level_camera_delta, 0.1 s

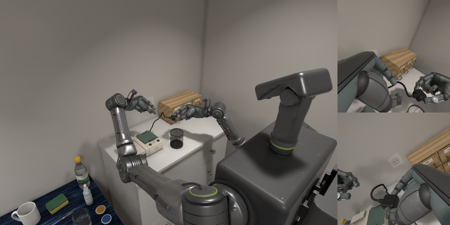R 43 615 1043, -88 38 -27, -28 3 96, 17, tips 18 32 148, 18 80 149, 8 54 75, -12 51 67, -26 50 60. L -90 554 1020, 78 62 12, 11 5 -99, 11, tips 18 -36 148, 18 -77 149, 7 -52 88, -12 -48 78, -26 -46 71. Camera 791, 0 49 87, 100 1 0

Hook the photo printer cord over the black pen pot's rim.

R503504500491488501485t503524493i504475492m500499501r500501500l500500500 L506503497516511504491t501492498i501509498m500500497r500500497l501499497
